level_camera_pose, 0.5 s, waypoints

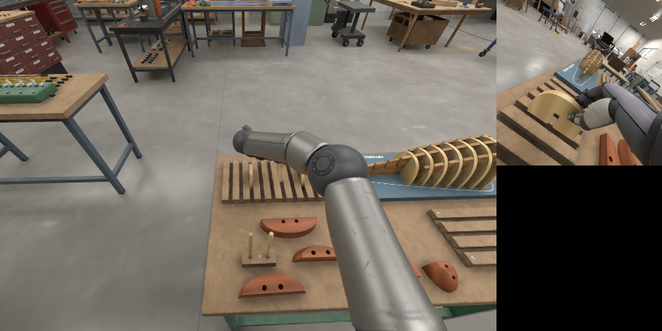R 116 506 509, 18 94 30, 98 -19 3, 7, tips 12 30 104, 19 50 105, 5 50 105, -8 36 47. Base. Camera 648, 0 72 69, 100 0 0
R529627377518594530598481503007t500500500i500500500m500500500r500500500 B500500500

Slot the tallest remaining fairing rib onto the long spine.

R581617380518594530598481503000t502515494i499492497m500494497
